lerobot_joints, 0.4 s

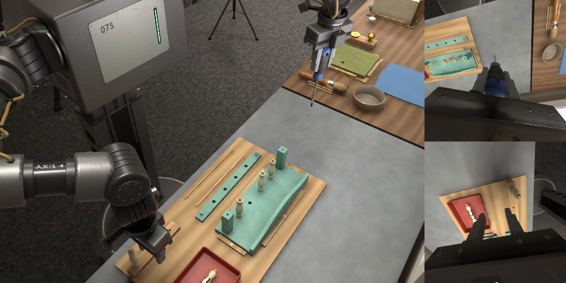R joints 102 39 -114 112 -70 3 65, 485 -269 148, 1 4 -100, -99 -13 -1, 42. L joints 135 44 -128 113 -74 27 135, 473 351 321, 0 1 -100, 30 95 0, 32. Torso joints 816. Base. Camera 860 -433 925, -49 47 -74, 71 71 -2
{"right_j1.pos": 102.1, "right_j2.pos": 39.2, "right_j3.pos": -113.5, "right_j4.pos": 112.4, "right_j5.pos": -69.8, "right_j6.pos": 3.1, "right_j7.pos": 64.5, "right_grip.pos": 39, "left_j1.pos": 135.1, "left_j2.pos": 43.7, "left_j3.pos": -128.3, "left_j4.pos": 113.3, "left_j5.pos": -73.9, "left_j6.pos": 26.5, "left_j7.pos": 134.8, "left_grip.pos": 29, "t1.pos": 815.9, "forward.pos": 0.0, "left.pos": 0.0, "turn_left.pos": 0.0}

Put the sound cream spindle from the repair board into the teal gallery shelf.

{"right_j1.pos": 104.9, "right_j2.pos": 43.6, "right_j3.pos": -118.1, "right_j4.pos": 124.7, "right_j5.pos": -69.1, "right_j6.pos": -1.1, "right_j7.pos": 71.2, "right_grip.pos": 39, "left_j1.pos": 135.1, "left_j2.pos": 43.8, "left_j3.pos": -128.4, "left_j4.pos": 113.0, "left_j5.pos": -74.0, "left_j6.pos": 26.6, "left_j7.pos": 134.5, "left_grip.pos": 0, "t1.pos": 815.8, "forward.pos": 0.0, "left.pos": 0.0, "turn_left.pos": 0.0}
